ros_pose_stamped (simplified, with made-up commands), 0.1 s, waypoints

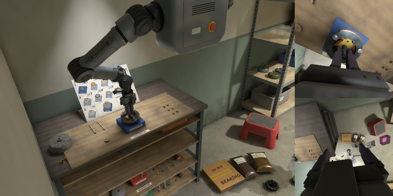R 453 -485 380, 0 0 -100, 0 -100 0, 94. L 248 246 112, 0 0 -100, 35 -94 0, 19. Base. Camera -834 756 899, 74 -44 -50, -54 -84 -7
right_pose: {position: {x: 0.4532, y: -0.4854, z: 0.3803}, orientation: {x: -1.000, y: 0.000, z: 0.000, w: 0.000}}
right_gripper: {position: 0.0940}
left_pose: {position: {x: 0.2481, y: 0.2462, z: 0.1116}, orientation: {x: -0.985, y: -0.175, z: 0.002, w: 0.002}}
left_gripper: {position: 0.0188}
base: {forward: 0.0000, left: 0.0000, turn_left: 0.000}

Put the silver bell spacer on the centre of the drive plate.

right_pose: {position: {x: 0.4534, y: -0.4862, z: 0.3799}, orientation: {x: -1.000, y: 0.000, z: 0.000, w: 0.000}}
left_pose: {position: {x: 0.2481, y: 0.2462, z: 0.1076}, orientation: {x: -0.986, y: -0.168, z: 0.000, w: 0.000}}
left_gripper: {position: 0.0000}
base: {forward: 0.0002, left: 0.0006, turn_left: 0.000}
